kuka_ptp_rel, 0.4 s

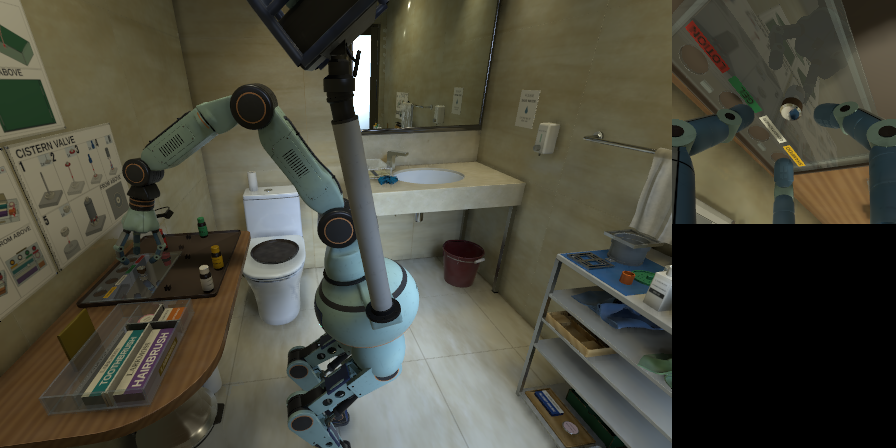R joints 6 14 97 10 42 -130, 538 -31 69, 28 7 -96, -46 88 -7, 56, tips 0 -36 146, 31 18 147, -31 18 147. Torso joints 156. Base. Camera 72 838 516, -11 -90 -41, -99 13 -2

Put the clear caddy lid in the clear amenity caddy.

PTP_REL {A1 -0.33, A2 1.51, A3 1.31, A4 0.35, A5 -2.84, A6 -0.30}
GRIP(42.8)
SET_thumb({thumb_x 0.0, thumb_y 7.1, thumb_z -0.1})
SET_index({index_x -6.1, index_y -3.0, index_z -0.1})
SET_middle({middle_x 7.1, middle_y -3.9, middle_z 0.0})
